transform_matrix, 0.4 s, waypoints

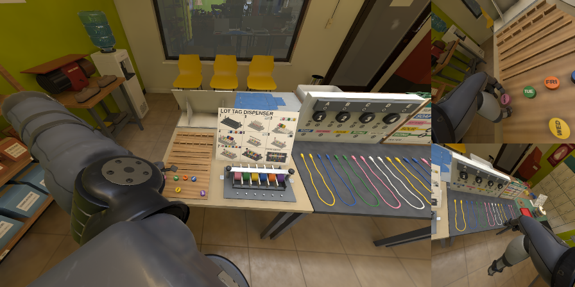R 532 -255 505, 0 0 -100, 100 0 0, 96, tips 15 -12 123, 21 106 124, 4 106 125, -13 107 122, -28 104 102. L 191 533 26, 0 0 -100, -53 -85 1, 22, tips 16 -21 124, 15 -72 125, 6 -44 74, -10 -40 66, -21 -39 60. Base. Head 46 45. Camera 106 58 681, 49 50 -71, 72 -70 0
right matrix: 0.001 1.000 -0.001 0.532 1.000 -0.001 0.001 -0.255 0.001 -0.001 -1.000 0.505; gripper: 0.096; thumb: 0.015 -0.012 0.123; index: 0.021 0.106 0.124; middle: 0.004 0.106 0.125; ring: -0.013 0.107 0.122; little: -0.028 0.104 0.102
left matrix: 0.847 -0.531 -0.004 0.191 -0.531 -0.847 -0.004 0.533 -0.002 0.005 -1.000 0.026; gripper: 0.022; thumb: 0.016 -0.021 0.124; index: 0.015 -0.072 0.125; middle: 0.006 -0.044 0.074; ring: -0.010 -0.040 0.066; little: -0.021 -0.039 0.060
base: 0.000 0.000 0.000
head: 0.802 0.794

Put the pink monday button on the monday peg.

left matrix: 0.847 -0.531 -0.005 0.191 -0.531 -0.847 -0.004 0.533 -0.002 0.006 -1.000 0.026; gripper: 0.000; thumb: 0.015 -0.033 0.124; index: 0.015 -0.060 0.125
head: 0.799 0.794
